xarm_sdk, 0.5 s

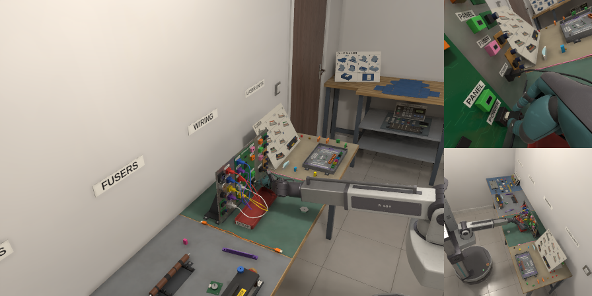R 845 -224 919, 88 -17 -44, -24 -97 -11, 0, tips 14 34 123, 17 60 122, 7 33 73, -8 29 66, -17 31 59. Base. Camera 428 1257 1964, 34 -81 -47, -93 -35 -6
arm.set_servo_cartesian([844.8, -223.6, 919.3, -166.0, -63.1, -26.2])
arm.set_gripper_position(0)
arm.move_thumb(13.5, 34.4, 122.7)
arm.move_index(16.8, 60.3, 122.0)
arm.move_middle(7.2, 32.7, 73.1)
arm.move_ring(-8.1, 29.4, 65.7)
arm.move_little(-17.4, 30.7, 58.6)
base.move(0.0, 0.0, 0.0)

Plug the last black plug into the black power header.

arm.set_servo_cartesian([848.2, -224.2, 920.7, -164.5, -62.7, -27.5])
arm.set_gripper_position(5)
arm.move_thumb(15.6, 46.0, 118.8)
arm.move_index(17.8, 51.3, 120.0)
arm.move_middle(7.2, 32.7, 71.9)
arm.move_ring(-8.8, 29.4, 64.5)
arm.move_little(-16.4, 30.6, 58.2)
base.move(0.0, -0.1, 0.0)
